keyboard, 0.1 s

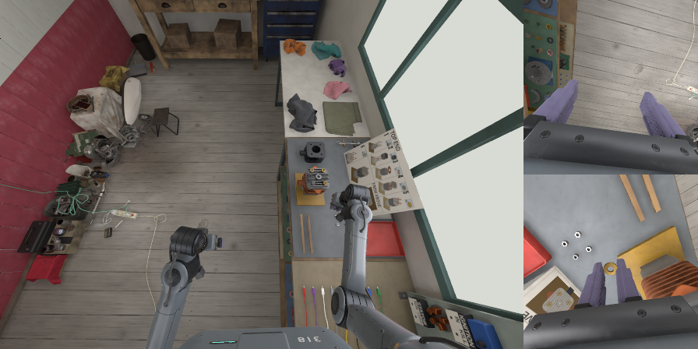R 357 838 195, 0 100 0, -93 0 36, 20. L -203 720 26, 0 100 0, -100 0 -3, 94. Base. Head -2 66. Camera 1009, 0 92 40, 100 0 0

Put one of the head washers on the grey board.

R> d3 f26 s3 q1 x3
